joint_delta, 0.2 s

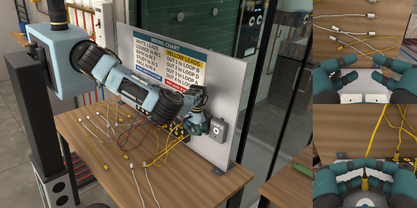R joints 43 57 -61 88 66 -77 -63, 471 -344 180, 2 0 -100, 0 100 0, 0, tips 19 -5 108, 19 6 108, -19 11 107, -19 -11 107. L joints 30 81 -60 121 66 -68 -48, 350 337 204, 4 0 -100, 0 100 0, 24, tips 19 20 109, 19 -20 109, -19 -20 109, -19 20 109. Torso joints 923. Base. Camera -282 -988 884, 55 68 -49, 78 -63 1

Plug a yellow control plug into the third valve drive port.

R506490500485499496494501t500512489i500481482m500482485r500516486 L501496500496500498498501t500501500i500499500m500500500r500501500 B500500500
